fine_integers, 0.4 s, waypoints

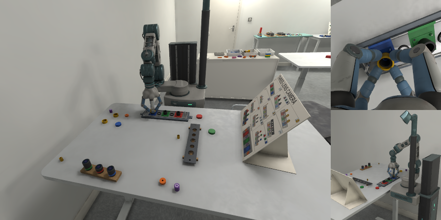R 329 -134 44, 0 0 -100, 92 39 0, 28, tips 0 -23 155, 23 0 155, 0 23 155, -23 0 155. Base. Camera 1165 189 568, -82 -23 -52, -23 97 -7
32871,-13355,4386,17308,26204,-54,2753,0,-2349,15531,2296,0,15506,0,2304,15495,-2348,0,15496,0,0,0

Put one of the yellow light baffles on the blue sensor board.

32876,-13362,3050,17292,26222,-62,1265,0,-1340,15089,675,0,14665,0,700,14748,-713,0,14659,3,0,1
